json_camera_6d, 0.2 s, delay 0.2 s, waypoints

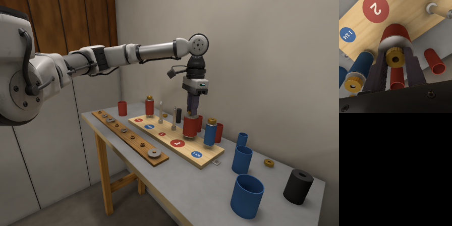R 84 -10 583, -4 93 35, -31 -35 89, 25. Base. Camera 327, 4 -94 -35
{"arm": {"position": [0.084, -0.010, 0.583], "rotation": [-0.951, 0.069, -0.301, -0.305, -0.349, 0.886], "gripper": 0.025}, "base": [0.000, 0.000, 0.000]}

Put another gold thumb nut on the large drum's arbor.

{"arm": {"position": [0.083, -0.010, 0.583], "rotation": [-0.997, -0.031, -0.064, -0.049, -0.353, 0.934], "gripper": 0.035}, "base": [0.000, 0.000, 0.000]}
